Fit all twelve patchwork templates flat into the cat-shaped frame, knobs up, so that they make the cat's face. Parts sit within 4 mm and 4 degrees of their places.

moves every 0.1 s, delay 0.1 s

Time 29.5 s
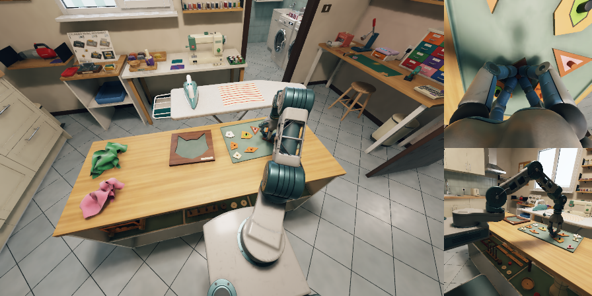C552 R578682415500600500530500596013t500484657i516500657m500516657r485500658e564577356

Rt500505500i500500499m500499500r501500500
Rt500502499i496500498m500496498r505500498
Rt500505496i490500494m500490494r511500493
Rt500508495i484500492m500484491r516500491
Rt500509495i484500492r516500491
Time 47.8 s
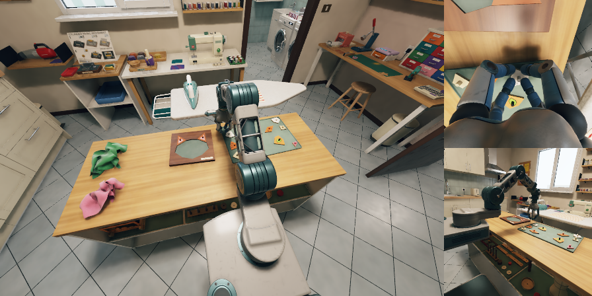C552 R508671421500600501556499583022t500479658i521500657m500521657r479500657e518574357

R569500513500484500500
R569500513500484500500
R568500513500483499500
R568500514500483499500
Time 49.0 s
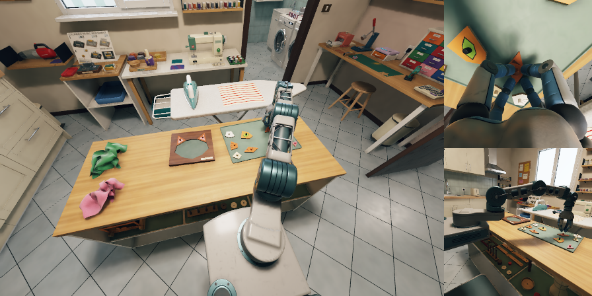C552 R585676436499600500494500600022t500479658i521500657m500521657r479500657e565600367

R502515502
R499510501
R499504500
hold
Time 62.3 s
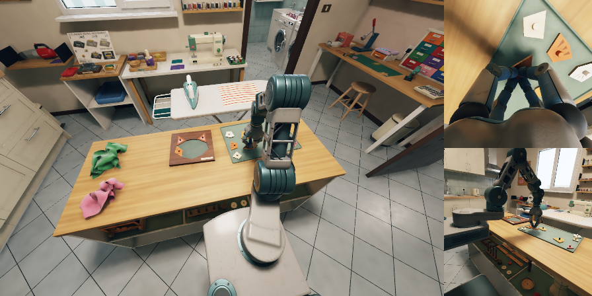C552 R545673390500600500497500600006t500487657i513500657m500513657r488500657e544558338

R454498501500537500500
R452500501500539500500
R451500502500539500500
R451500502500539501500
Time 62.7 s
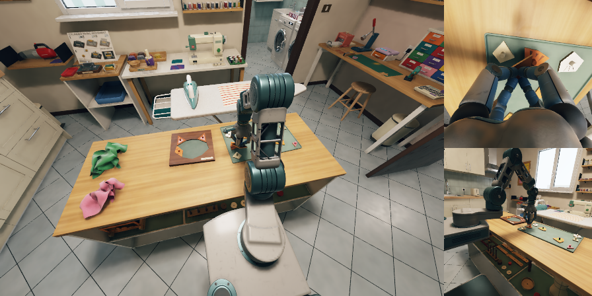C552 R529671390500600500540500592006t500487657i513500657m500513657r488500657e532557337

R451500501500540501500
R451500500500540500500
R451500500500539500500
R451500501501539500500
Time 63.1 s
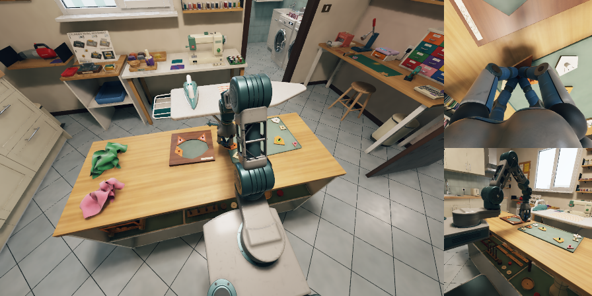C552 R505671391500600500587500549006t500487657i513500657m500513657r488500657e518559338

R452500501501540501500
R453500501501539501500
R456501501500536500500
R466505501500528500500
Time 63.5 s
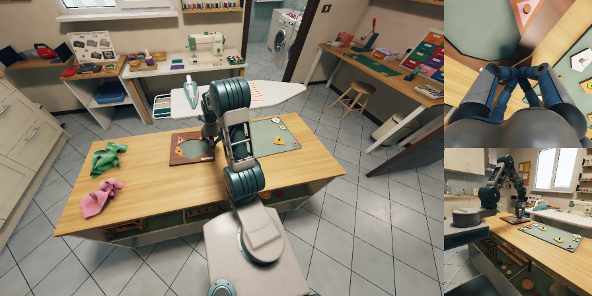C552 R485671392500600500600500493006t500487657i513500657m500513657r488500657e505561338

R477509501500519500500
R489511501501510501500
R496511500
R499508499
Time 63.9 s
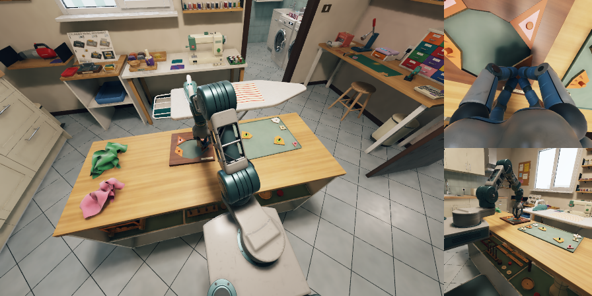C552 R474674392500600500593500464006t500487657i513500657m500513657r488500657e498565340

R500504500500500500500
R500502500
hold
hold
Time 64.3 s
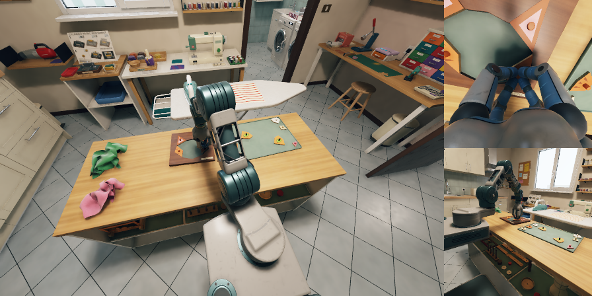C552 R474677392500600500593500463006t500487657i513500657m500513657r488500657e497565341

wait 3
R500501500500499500500
R500503499
R500504500500499500500
R500505500
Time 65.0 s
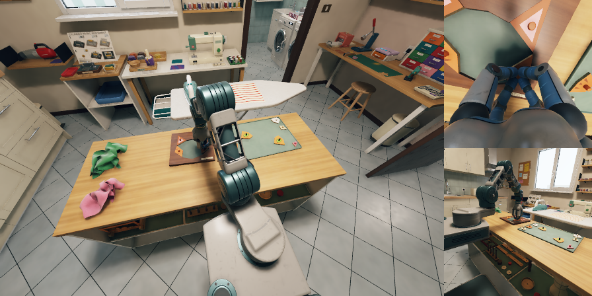C552 R474678392500600500593500464006t500487657i513500657m500513657r488500657e497566341

R500505500
R501505500
R503503499
R503502499
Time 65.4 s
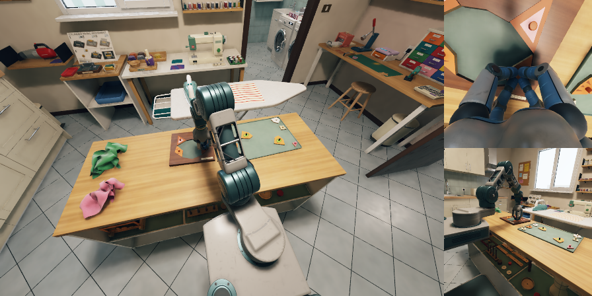C552 R474680392500600500594500465006t500487657i513500657m500513657r488500657e497567342

R502502500
hold
hold
hold
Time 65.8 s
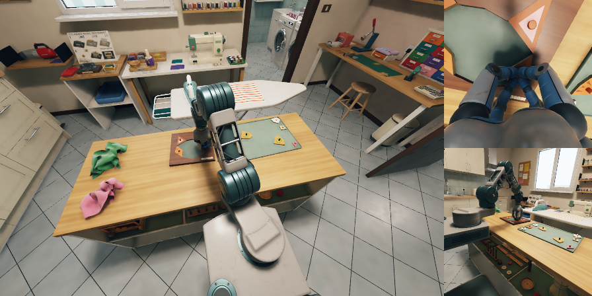C552 R475680392500600500594501465006t500487657i513500657m500513657r488500657e497567342

Rt500505498i493500497m500492496r507500496
Rt500500501i499500500m500499500r501500500
Rt500498500i502500500m500502500r498500500
Rt500496500i504500500m500504500r496500500
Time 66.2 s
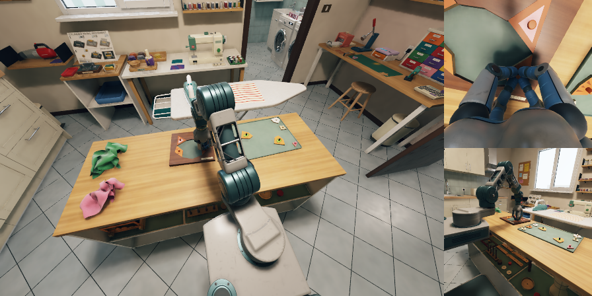C552 R475680392500600500594501465008t500486658i514500657m500514658r487500657e497567342

Rt500494499i506500500m500507500r493500500
Rt500494499i507500500m500506500
Rt500496500i503500500
Rt500499500i501500500
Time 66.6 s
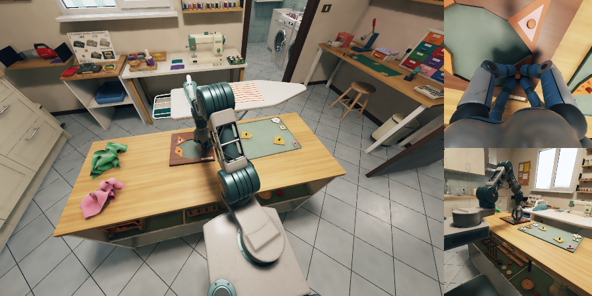C552 R475680392500600500593500464020t500480657i520500657m500520658r481500658e497567342

R500498500
R500493500
R503487501500499500500
R508479503500497500500
